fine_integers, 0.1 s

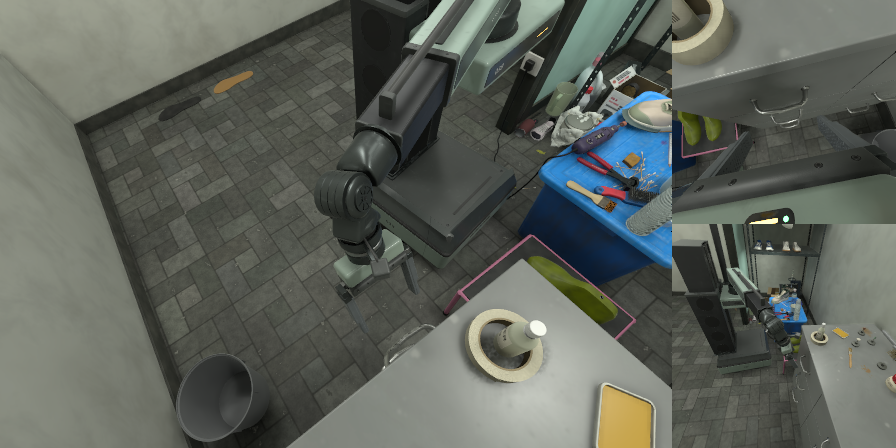R 339 -673 748, 43 -7 -90, -15 -99 0, 110. Camera 439 -821 1351, -42 29 -86, 69 72 -10
33911,-67287,74782,30181,-2302,6974,10986

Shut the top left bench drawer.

done
